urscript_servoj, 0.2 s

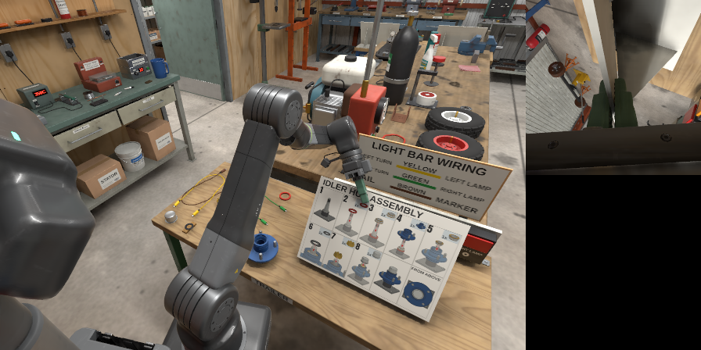R joints 23 49 69 -35 90 88, 467 -369 262, -58 -38 -72, 81 -31 -49, 3. Torso joints 480. Base. Camera -212 -215 852, 77 19 -61, 21 -98 -4
servoj([0.3992, 0.8477, 1.2057, -0.6158, 1.5795, 1.5325])
rq_move(249)
set_torso([0.480])
set_base([0.000, 0.000, 0.0000])

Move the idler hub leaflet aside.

servoj([0.4531, 0.7814, 1.3232, -0.6532, 1.5186, 1.5166])
rq_move(255)
set_base([0.000, 0.000, -0.0001])
